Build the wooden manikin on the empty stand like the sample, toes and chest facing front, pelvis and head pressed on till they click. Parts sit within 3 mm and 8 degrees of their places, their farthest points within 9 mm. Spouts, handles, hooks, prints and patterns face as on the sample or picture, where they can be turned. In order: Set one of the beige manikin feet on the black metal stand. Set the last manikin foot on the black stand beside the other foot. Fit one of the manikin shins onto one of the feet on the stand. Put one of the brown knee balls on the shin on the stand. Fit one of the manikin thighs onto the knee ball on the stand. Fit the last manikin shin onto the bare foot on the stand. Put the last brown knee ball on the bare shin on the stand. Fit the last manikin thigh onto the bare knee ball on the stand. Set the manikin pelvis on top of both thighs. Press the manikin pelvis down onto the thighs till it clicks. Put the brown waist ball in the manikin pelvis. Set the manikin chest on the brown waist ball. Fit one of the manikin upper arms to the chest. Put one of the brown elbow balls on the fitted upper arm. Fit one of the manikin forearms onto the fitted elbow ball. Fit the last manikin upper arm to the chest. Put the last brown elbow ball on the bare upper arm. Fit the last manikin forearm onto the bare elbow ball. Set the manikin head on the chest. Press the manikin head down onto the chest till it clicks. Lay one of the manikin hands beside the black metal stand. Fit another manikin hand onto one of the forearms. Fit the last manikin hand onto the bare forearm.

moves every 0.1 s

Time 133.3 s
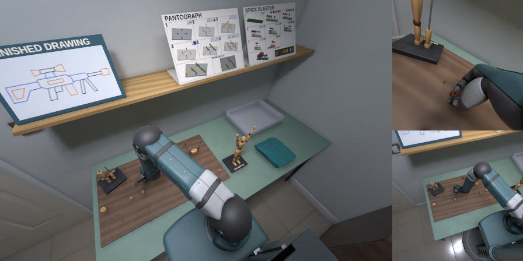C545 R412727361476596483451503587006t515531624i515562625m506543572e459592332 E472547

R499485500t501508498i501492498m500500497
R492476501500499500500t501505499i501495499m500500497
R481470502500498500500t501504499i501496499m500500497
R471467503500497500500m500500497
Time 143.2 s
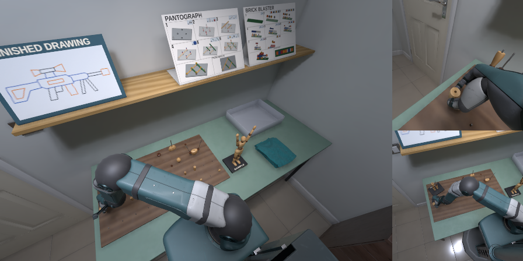C545 R371714314470591470429500570011t515528624i515564625m507543569e444589302 E472547

R500472516500503500500m500500497
R499469527500504500500
R498466535500506500500m500500497
R498466539500507500500
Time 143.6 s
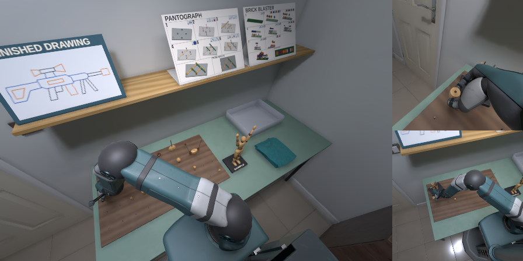C545 R370701326468590472434500575011t515528624i515564625m507544565e449580306 E472547

R498466540500506500500
R498466540500506499500m500501498
R498465540500506500500
R499466541500506500500
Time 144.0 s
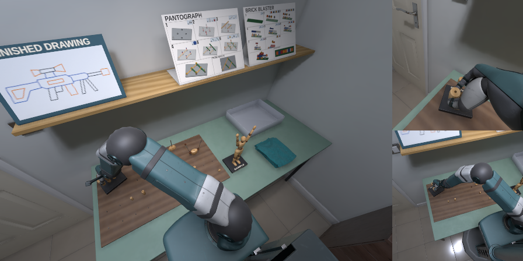C545 R369686343466591475441500581011t515528624i515564625m507544563e455572311 E472547

R499468541500506500500
R499471540500506500500
R498474539500506500500
R499482534500505500500
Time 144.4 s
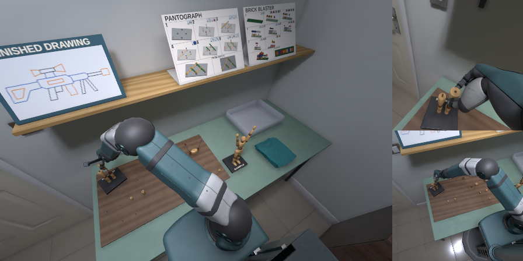C545 R368674359464591478449501586011t515528624i515564625m507544563e460568316 E472547

R499489526500503500500
R500496515
R501499506
hold
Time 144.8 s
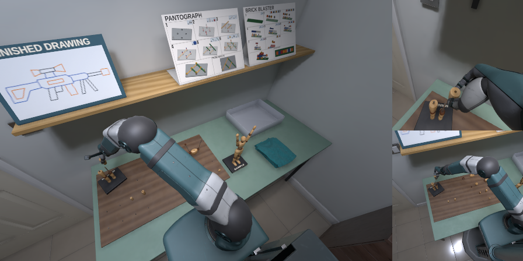C545 R368673365464591479450500587011t515528624i515564625m507545563e461569318 E472547

R501500501500500500500
R499501500
R495505498
R492509496
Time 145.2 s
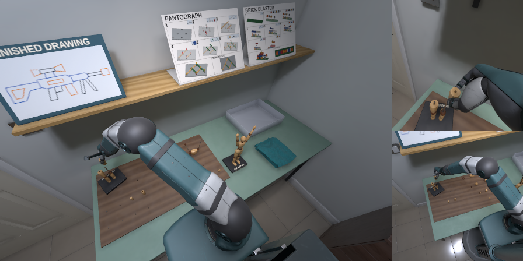C545 R367674364464591479450501587011t515528624i515564625m507544563e460570318 E472547

R492511496500499500500
R494511497
R497507499
R499504499
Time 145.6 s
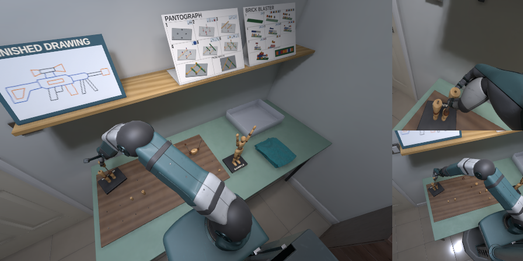C545 R365678363464591478449501586011t515528624i515564625m507544563e458573318 E472547

R500502500
R500502500
R500503500
R500503500
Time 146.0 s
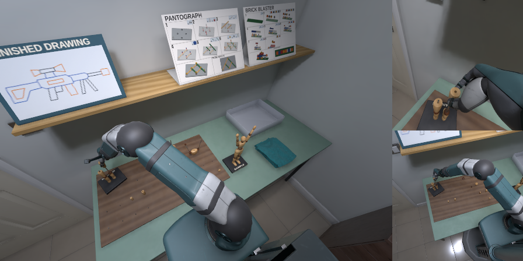C545 R365679363464591478449501586011t515528624i515564625m507544563e458574319 E472547

R500503500
R500504500
hold
hold
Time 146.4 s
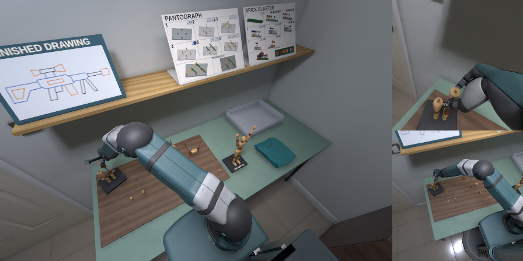C545 R364681363464591478449501586011t515528624i515564625m507544563e457575319 E472547

hold
R501509500
R501519500
R501527500
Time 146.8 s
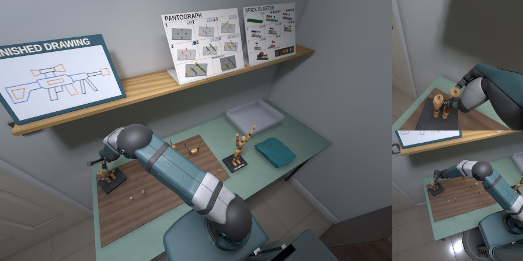C545 R365686363464591478449501586011t515528624i515564625m507544563e456578319 E472547

R500529500
R500524500
R500517500
R501509500
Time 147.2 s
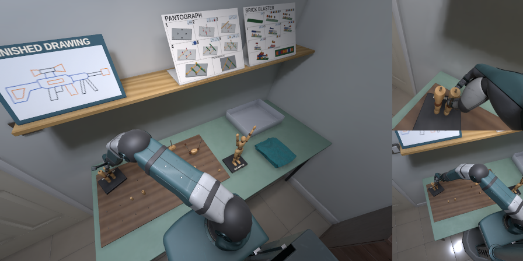C545 R365695363464591478449501586011t515528624i515564625m507544563e454585321 E472547

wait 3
R500500500t500508498i501493498
Rt500503500i500498500
Rt500499500i500501500
Rt500497500i500503500
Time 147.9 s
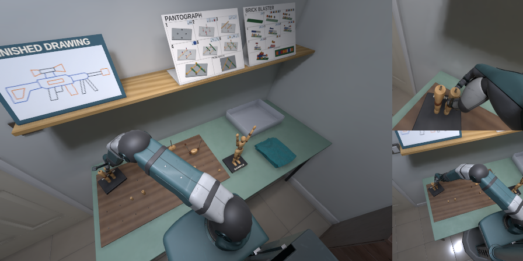C545 R365695363464591478449501586013t515526624i515565625m507544563e454585321 E472547

Rt500495500i500504500
Rt500483500i500518500m500499505
Rt500473500i500528500m500500506
Rt500471500i500529500m499500507
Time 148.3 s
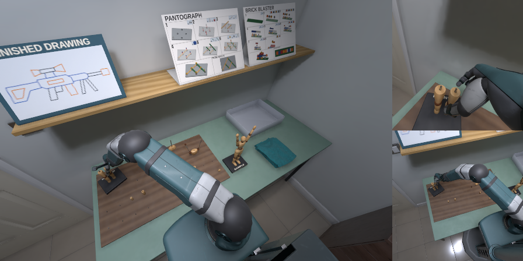C545 R365695363464591478449501586045t515506625i515588626m507544568e454585321 E472547

Ri500519499m499500506
Rm500499505
Rm500500503
hold
R502499501m500500501
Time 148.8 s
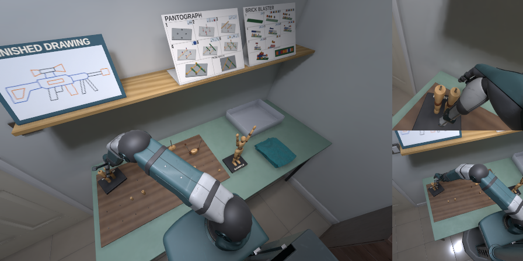C545 R365695363464591478449501586064t515492624i515599626m506544574e454585321 E472547

R508495504500502500500
R515491509500503501500
R526496513500505502500
R536505515499507502500
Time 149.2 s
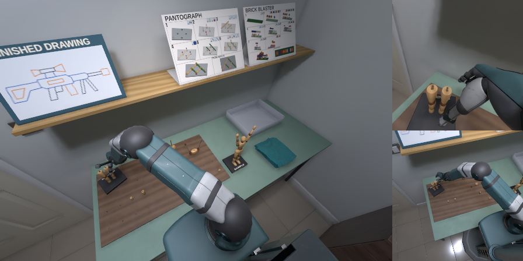C545 R371693367462590480453500588064t515492624i515599626m506543574e456581323 E472547

R543513517498509503500
R547517519498511504500
R549518520499511504500
R549519519499511504500
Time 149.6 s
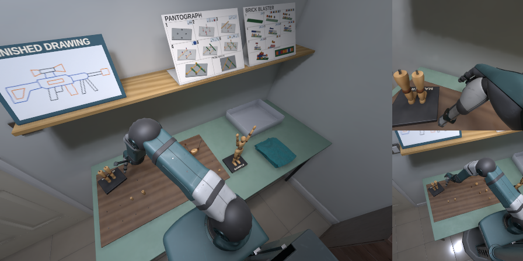C545 R390700374454587484467500594064t515492624i515599626m506543574e462580329 E472547

R549519519499511504500
R549519520499512504500
R549519520499512504500
R549519519499512504500
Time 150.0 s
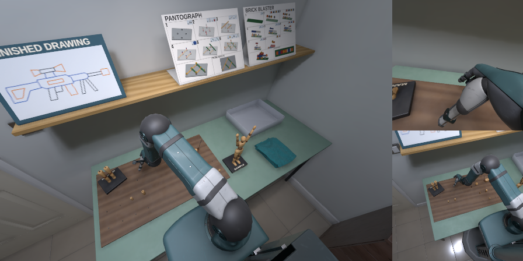C545 R410707383447584492484499599064t515492624i515599626m506543574e467583337 E472547

R549519519500512504500
R549518520500513504500
R550519520500513504500
R549519519500513504500
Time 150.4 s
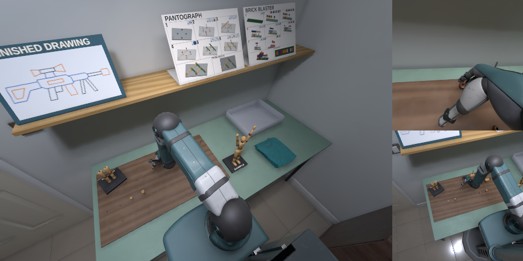C545 R430715391441581502502500600064t515492624i515599626m506543574e474589346 E472547

R547518518500513504500
R545517517500512504500
R537514515501510503500
R528510511501508502500
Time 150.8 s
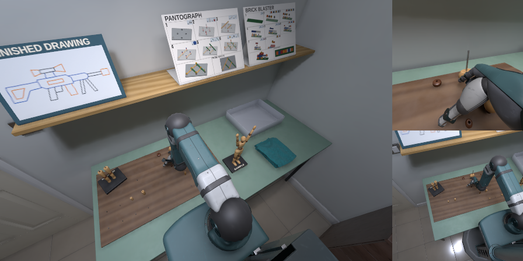C545 R448722398437577512520500598064t515492624i515599626m506543574e483596354 E472547

R516505506500504501500
hold
hold
hold
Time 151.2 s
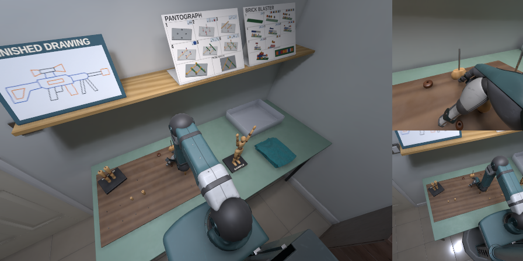C545 R452724400437576515523500597064t515492624i515599626m506543574e485598355 E472547

R495506502500499500500
R489510504500498500500
R487510506
R490506509500499500500
